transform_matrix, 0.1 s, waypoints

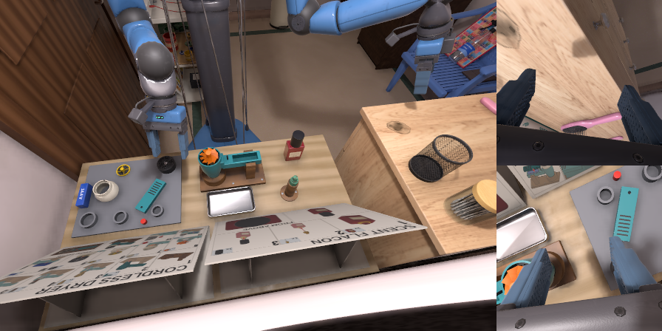R 488 -115 967, 43 -8 -90, -20 -98 0, 66. L 360 619 1045, 24 35 -90, -79 62 3, 94. Base. Camera 843 52 1461, -51 6 -86, 11 99 1
right matrix: 0.882 -0.197 0.427 0.488 -0.178 -0.980 -0.084 -0.115 0.436 -0.002 -0.900 0.967; gripper: 0.066
left matrix: -0.567 -0.787 0.244 0.360 -0.705 0.617 0.350 0.619 -0.425 0.026 -0.905 1.045; gripper: 0.094
base: 0.000 0.000 0.000

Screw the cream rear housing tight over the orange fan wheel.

right matrix: 0.846 -0.343 0.407 0.489 -0.336 -0.938 -0.091 -0.206 0.413 -0.059 -0.909 0.947
left matrix: -0.575 -0.780 0.246 0.359 -0.698 0.625 0.350 0.619 -0.427 0.029 -0.904 1.046
